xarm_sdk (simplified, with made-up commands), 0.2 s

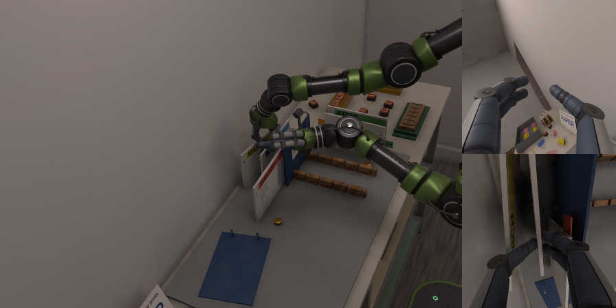R 729 62 149, -9 0 -100, -100 1 9, 0, tips 0 -8 145, 12 9 146, -12 9 146. L 601 300 379, 44 81 38, 81 -17 -56, 33, tips 0 26 145, 12 -25 147, -12 -25 147. Base. Camera 97 1275 1243, 42 -65 -63, -88 -47 -10
right.set_servo_cartesian([728.8, 62.0, 148.9, 175.1, -0.1, -90.5])
right.set_gripper_position(0)
right.move_thumb(0.0, -8.5, 144.7)
right.move_index(11.5, 8.8, 146.5)
right.move_middle(-11.5, 8.6, 146.4)
left.set_servo_cartesian([601.1, 299.8, 378.6, -55.9, -47.1, -54.6])
left.set_gripper_position(225)
left.move_thumb(0.0, 25.9, 145.5)
left.move_index(11.5, -24.6, 146.5)
left.move_middle(-11.5, -24.6, 146.5)
base.move(0.0, 0.0, 0.0)

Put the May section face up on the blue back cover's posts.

right.set_servo_cartesian([728.4, 62.3, 158.2, 175.1, -0.1, -90.5])
right.move_thumb(0.0, 11.5, 133.9)
right.move_index(11.5, -7.7, 138.7)
right.move_middle(-11.5, -7.2, 138.8)
left.set_servo_cartesian([600.7, 299.7, 378.7, -55.9, -47.1, -54.6])
left.set_gripper_position(228)
left.move_thumb(0.0, 26.1, 145.5)
left.move_index(11.5, -25.0, 146.8)
left.move_middle(-11.5, -25.0, 146.8)
base.move(0.1, -0.2, 0.0)
